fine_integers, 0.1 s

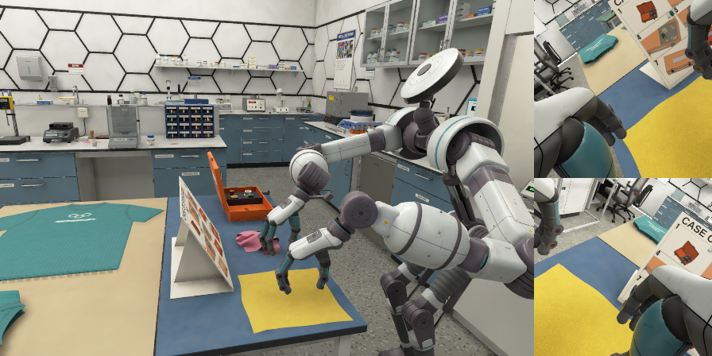R 740 312 922, 0 4 -100, 96 28 1, 43, tips 21 26 153, 30 90 155, 6 90 154. L 710 517 924, 1 -3 -100, -100 0 -1, 70, tips 21 -13 153, 30 -103 155, 6 -103 154. Base. Camera 906 1300 1445, -11 -95 -28, -99 11 3
74017,31213,92248,-18755,-24947,-518,4317,2133,2631,15334,2985,8970,15479,557,9006,15418,70965,51737,92408,22131,-22115,391,7017,2134,-1288,15336,2965,-10347,15497,601,-10343,15449,0,0,0

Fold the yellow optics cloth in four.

74037,31390,92179,-18764,-24962,-476,4317,2116,2624,15361,2982,9053,15464,559,8987,15412,70997,51906,92302,22117,-22102,422,7061,2148,-1250,15337,2961,-10369,15497,603,-10382,15452,-455,-1319,-50
